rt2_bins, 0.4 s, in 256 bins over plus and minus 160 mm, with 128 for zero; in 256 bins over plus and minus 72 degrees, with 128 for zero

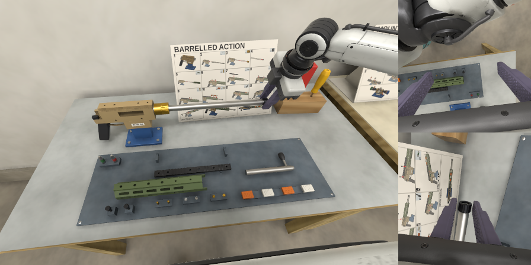R 581 -289 952, 35 0 -94, -94 0 -35, 31. L 166 256 1210, 0 0 -100, 0 100 0, 128. Base. Head -6 51. Camera 146 -8 1342, 63 -7 -78, -10 -99 0

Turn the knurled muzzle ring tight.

0 140 128 77 128 128 128 192 128 128 128 128 128 128 0 128 128 128 128 128
